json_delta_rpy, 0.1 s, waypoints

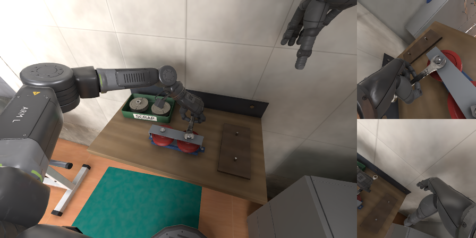R 473 -159 1264, 0 0 -100, 100 0 0, 96, tips 15 -12 123, 21 106 124, 4 106 125, -13 107 122, -28 104 102. L 511 55 934, 6 -4 -100, 6 100 -3, 5, tips 17 -32 107, 18 -60 107, 6 -45 63, -10 -43 56, -22 -42 51. Base. Head 14 46. Camera 82 -1 1415, 66 18 -73, 24 -97 -2

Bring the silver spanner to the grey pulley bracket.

{"right": {"position": {"x": -0.4, "y": -0.5, "z": 0.5}, "rotation": {"roll": 0.0, "pitch": 0.2, "yaw": 0.0}}, "left": {"position": {"x": -2.5, "y": -7.9, "z": 0.0}, "rotation": {"roll": 0.8, "pitch": 0.0, "yaw": -5.0}, "grip": 0.00, "thumb": {"thumb_x": 1.0, "thumb_y": -3.8, "thumb_z": -2.3}, "index": {"index_x": 1.0, "index_y": 5.5, "index_z": -2.5}, "middle": {"middle_x": 0.0, "middle_y": -0.1, "middle_z": 0.0}, "ring": {"ring_x": 0.2, "ring_y": 0.1, "ring_z": -0.1}, "little": {"little_x": 0.4, "little_y": 0.0, "little_z": -0.1}}, "base": {"forward": 0.0, "left": -0.1, "turn_left": -0.1}}
